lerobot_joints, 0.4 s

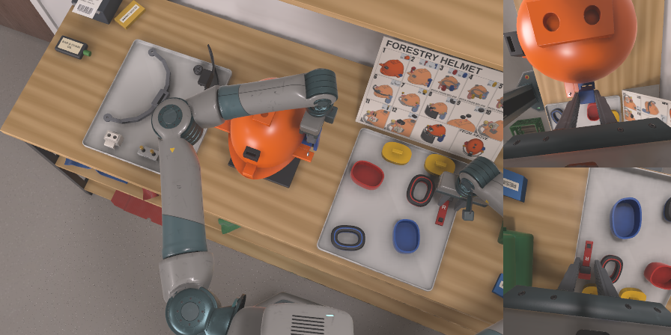R joints 86 49 -97 106 -95 81 -121, 585 -281 76, 0 0 -100, 3 100 0, 34. L joints 92 29 -80 97 93 -101 -25, 615 126 240, 0 0 -100, 100 -6 0, 35. Torso joints 700. Base. Camera 47 28 1657, 28 15 -95, 32 -95 -6
{"right_j1.pos": 86.2, "right_j2.pos": 49.2, "right_j3.pos": -96.8, "right_j4.pos": 105.9, "right_j5.pos": -95.1, "right_j6.pos": 81.2, "right_j7.pos": -121.0, "right_grip.pos": 27, "left_j1.pos": 92.3, "left_j2.pos": 29.4, "left_j3.pos": -80.0, "left_j4.pos": 97.3, "left_j5.pos": 93.3, "left_j6.pos": -100.9, "left_j7.pos": -25.3, "left_grip.pos": 27, "t1.pos": 700.0, "forward.pos": 0.0, "left.pos": 0.0, "turn_left.pos": 0.0}

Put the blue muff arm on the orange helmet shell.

{"right_j1.pos": 86.2, "right_j2.pos": 49.2, "right_j3.pos": -96.8, "right_j4.pos": 105.9, "right_j5.pos": -95.1, "right_j6.pos": 81.3, "right_j7.pos": -121.0, "right_grip.pos": 27, "left_j1.pos": 92.0, "left_j2.pos": 29.5, "left_j3.pos": -80.1, "left_j4.pos": 97.4, "left_j5.pos": 93.0, "left_j6.pos": -100.7, "left_j7.pos": -25.4, "left_grip.pos": 23, "t1.pos": 700.0, "forward.pos": 0.0, "left.pos": 0.0, "turn_left.pos": 0.0}
